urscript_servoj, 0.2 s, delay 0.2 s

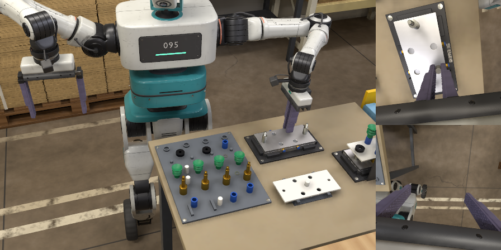R joints -11 127 29 105 -51 93 -150, 370 -349 256, 0 0 -100, 0 -100 0, 128. L joints 117 95 -115 130 -89 92 -50, 301 388 43, 0 -2 -100, -100 -7 0, 13. Torso joints 340. Base. Camera 1365 -159 991, -76 14 -64, 17 99 1
servoj([-0.1862, 2.2131, 0.5125, 1.8404, -0.8907, 1.6303, -2.6217]) # right
rq_move(0) # right
servoj([2.0426, 1.6622, -2.0034, 2.2731, -1.5612, 1.6109, -0.8751]) # left
rq_move(230) # left
set_torso([0.340])
set_base([0.000, 0.000, 0.0000])

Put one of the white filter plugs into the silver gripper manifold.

servoj([-0.1876, 2.2166, 0.5144, 1.8394, -0.8887, 1.6302, -2.6204]) # right
servoj([2.0371, 1.6785, -2.0051, 2.2682, -1.5677, 1.6063, -0.8960]) # left
rq_move(254) # left
set_base([0.000, 0.000, -0.0001])
